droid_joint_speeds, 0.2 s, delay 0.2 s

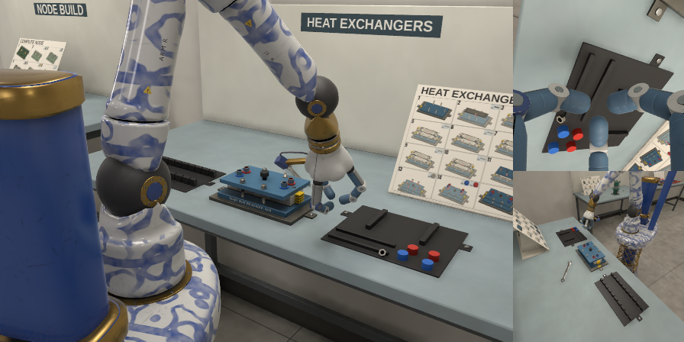R joints 28 9 -25 132 36 25 -55, 344 -287 94, 34 -14 -93, 81 -45 37, 18, tips 0 -17 132, 15 9 132, -14 8 132. Torso joints 503. Base. Camera -546 -354 496, 91 24 -35, 25 -97 -1

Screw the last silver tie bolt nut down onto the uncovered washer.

[0.63, 0.25, 0.21, -0.13, 0.61, 0.10, -1.76, 0.87, 0.000, 0.000, 0.000, 0.000, 0.000, 0.000, 0.000, 0.000, 0.000, 0.000, 0.000, 0.000, 0.00]
